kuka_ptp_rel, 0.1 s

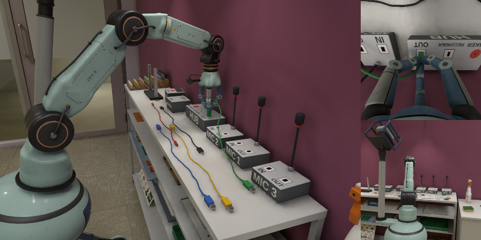R joints -17 27 69 -4 73 -43, 546 156 101, 1 -1 -100, 49 87 0, 2, tips 0 -9 146, 8 3 145, -9 3 145. Torso joints 156. Base. Camera 113 -781 424, 29 89 -35, 95 -31 0

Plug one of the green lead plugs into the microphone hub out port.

PTP_REL {A1 0.00, A2 0.06, A3 -0.16, A4 0.00, A5 0.13, A6 0.00}
GRIP(33.1)
SET_thumb({thumb_x 0.0, thumb_y -3.0, thumb_z 0.0})
SET_index({index_x 2.8, index_y 1.8, index_z 0.2})
SET_middle({middle_x -2.6, middle_y 1.7, middle_z 0.0})
